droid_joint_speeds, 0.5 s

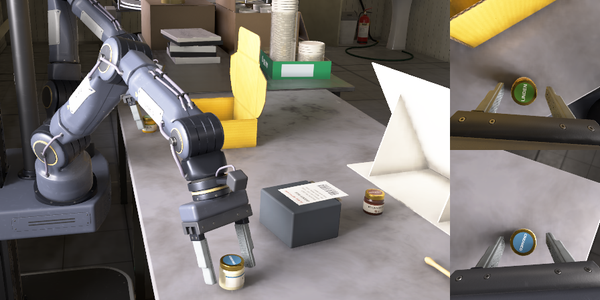R joints 37 33 -43 56 21 55 -10, 341 -776 29, 18 -36 -92, -90 -44 0, 72. L joints -62 4 -19 130 -23 45 22, 296 43 31, 25 -17 -95, -56 -83 0, 72. Torso joints 327. Base. Camera 135 -1556 532, 23 91 -35, 97 -23 2

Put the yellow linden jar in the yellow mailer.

[0.01, 0.01, 0.00, -0.02, 0.00, 0.02, 0.00, 0.72, 0.00, 0.01, 0.00, 0.00, 0.00, 0.00, 0.00, 0.73, 0.000, 0.000, 0.000, 0.000]
